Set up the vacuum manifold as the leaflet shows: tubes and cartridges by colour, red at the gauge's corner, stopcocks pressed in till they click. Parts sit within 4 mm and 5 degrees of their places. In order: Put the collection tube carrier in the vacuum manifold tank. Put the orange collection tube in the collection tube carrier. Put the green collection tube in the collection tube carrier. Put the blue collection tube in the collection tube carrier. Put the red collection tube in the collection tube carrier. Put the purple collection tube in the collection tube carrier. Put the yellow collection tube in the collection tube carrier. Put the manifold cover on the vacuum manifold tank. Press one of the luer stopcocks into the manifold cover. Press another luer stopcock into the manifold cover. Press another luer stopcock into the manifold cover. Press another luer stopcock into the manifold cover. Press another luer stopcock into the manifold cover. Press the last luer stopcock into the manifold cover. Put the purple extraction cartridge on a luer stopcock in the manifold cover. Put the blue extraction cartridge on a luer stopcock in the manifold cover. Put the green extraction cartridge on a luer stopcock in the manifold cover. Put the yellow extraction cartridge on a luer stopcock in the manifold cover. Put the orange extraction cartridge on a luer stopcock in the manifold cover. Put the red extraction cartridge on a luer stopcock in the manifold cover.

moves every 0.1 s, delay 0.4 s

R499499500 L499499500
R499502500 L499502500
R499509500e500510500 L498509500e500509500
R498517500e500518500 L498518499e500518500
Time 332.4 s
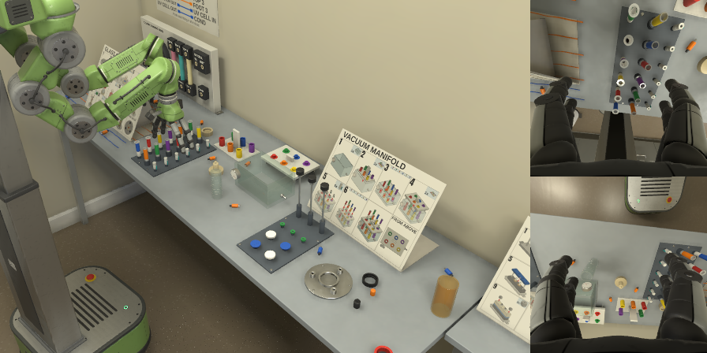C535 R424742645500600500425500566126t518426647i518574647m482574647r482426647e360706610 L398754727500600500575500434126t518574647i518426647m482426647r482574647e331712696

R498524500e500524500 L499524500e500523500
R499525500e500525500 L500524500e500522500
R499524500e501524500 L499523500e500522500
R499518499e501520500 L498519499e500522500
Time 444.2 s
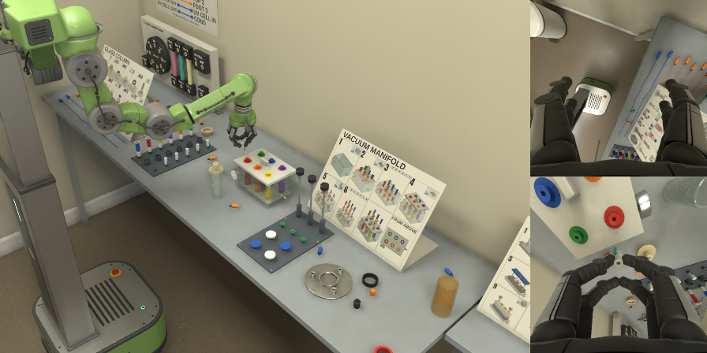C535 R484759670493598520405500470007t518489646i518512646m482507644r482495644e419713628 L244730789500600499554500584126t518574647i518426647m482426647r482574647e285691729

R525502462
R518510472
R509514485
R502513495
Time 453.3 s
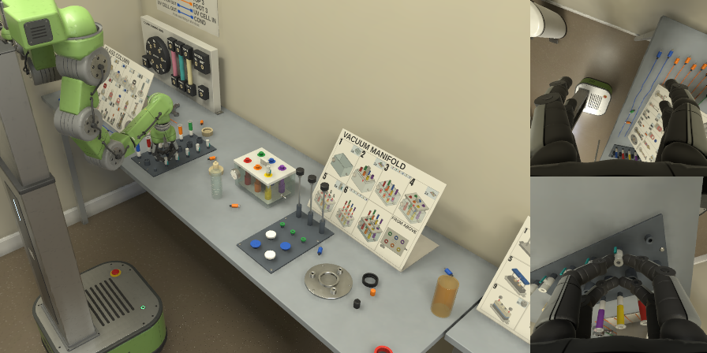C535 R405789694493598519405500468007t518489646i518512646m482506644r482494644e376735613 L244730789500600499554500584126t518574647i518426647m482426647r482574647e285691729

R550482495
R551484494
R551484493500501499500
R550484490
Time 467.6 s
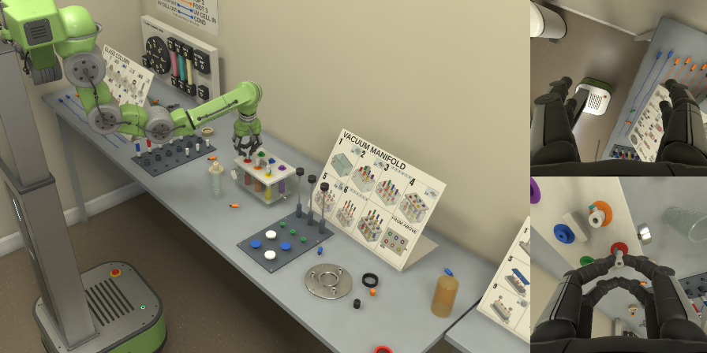C535 R485764664495598519404501470004t519491645i518512645m482504643r482495643e418717626 L244730789500600499554500584126t518574647i518426647m482426647r482574647e285691729

hold
hold
R499508498t500518490i500471485m500477486r500523486
R499502498t500499500i500499500m500499500r500501500
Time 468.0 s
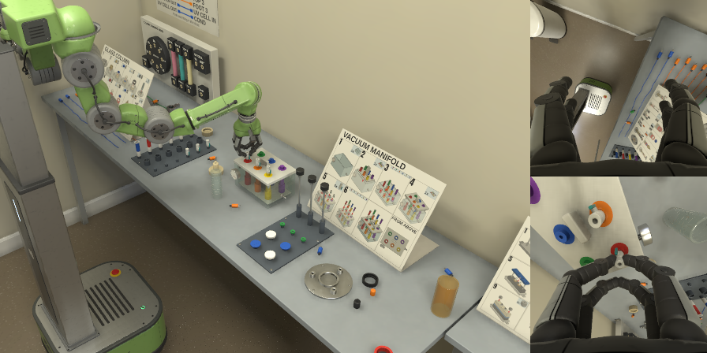C535 R485764664496598519404502471004t518492645i518512645m482504643r482495643e418717626 L244730789501600499554500584126t518574647i518426647m482426647r482574647e285691729

R500501498i500501500m500501500r500499500
Rt500499500i500501500m500501500r500499500
Rt500499500i500501500m500501500r500499500
Rt500498500i500501500m500501500r500499500
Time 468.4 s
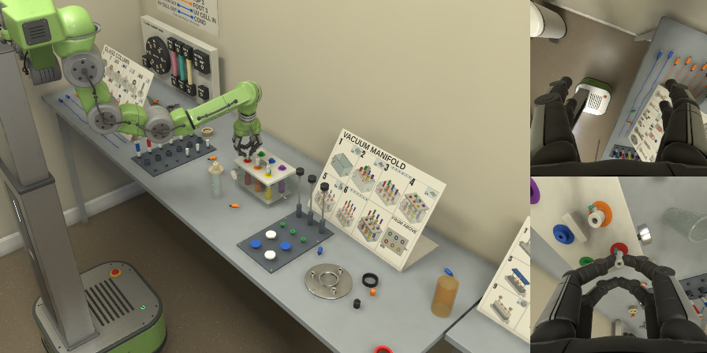C535 R485764664495598518404500470006t518490645i518512646m482504643r482494644e418716626 L244730789500600499554500584126t518574647i518426647m482426647r482574647e285691729

Rt500494500i500504500m500508501r500494501
R499498499t500493501i500504500m500509502r500492502
R500490499t500494501i500503500m500509502r500492502
R498481500t500498501m500506501
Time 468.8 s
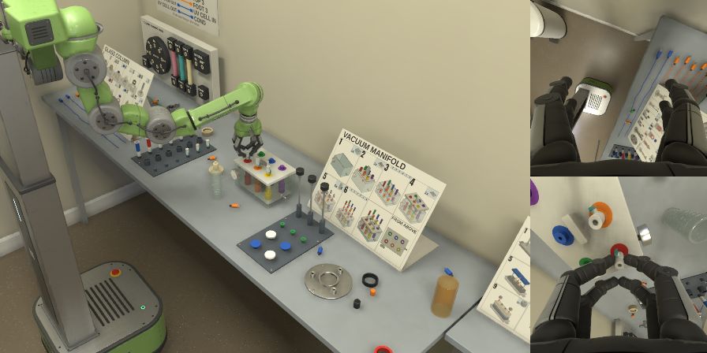C535 R485764664494598519404500470011t518488645i518515646m482507644r482492644e418717626 L245730789500600499554500584126t518574647i518426647m482426647r482574647e285691729

R489478507m500504501r500497501
R478482516499499500500r500498501
R467496524498499499500
R460510529
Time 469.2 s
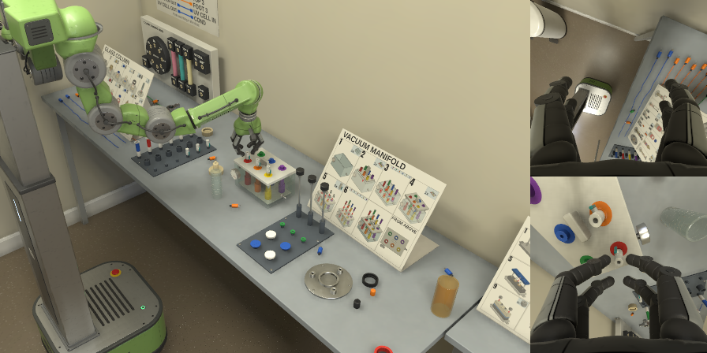C535 R485760664494598519404500470021t518481646i518518646m482516646r482484646e418715626 L244730789500600499554500584126t518574647i518426647m482426647r482574647e285691729

R458518531498500500500r500499500
R459519532
R458519532499499500500
R458519531499499500500
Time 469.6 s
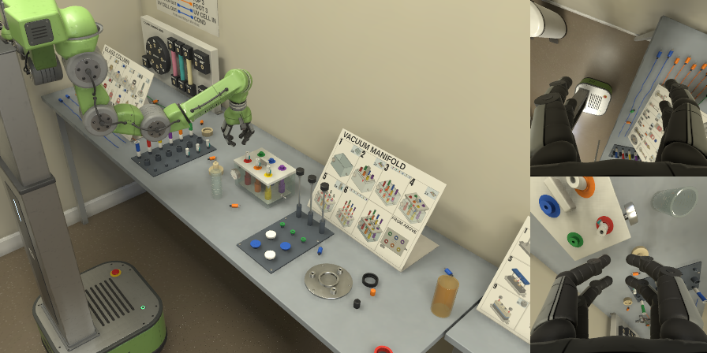C535 R472758674495598517405501470021t518482646i518519646m482518646r482482647e410718629 L244730789500600499554500584126t518574647i518426647m482426647r482574647e285691729

R458518531499500500500
R457518531499500500500
R457518531499499500500
R458518531499499500500
